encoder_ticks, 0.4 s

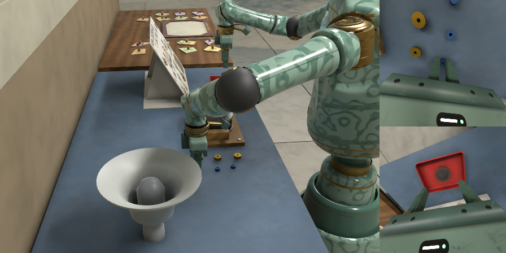R joints 57 41 -37 86 108 -136 56, 536 -340 125, 0 0 -100, -35 94 0, 75. L joints 89 55 -113 106 95 -73 102, 431 286 13, 0 -1 -100, -43 90 -1, 14. Torso joints 311. Base. Camera 86 1215 688, 32 -82 -47, -93 -36 -1
2695,2520,1623,3022,3277,498,2681,75,3056,2669,757,3253,3129,1223,3210,14,311,0,0,2048

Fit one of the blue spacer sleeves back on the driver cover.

2694,2520,1623,3023,3278,498,2681,75,3081,2682,761,3276,3154,1195,3219,0,310,0,0,2048
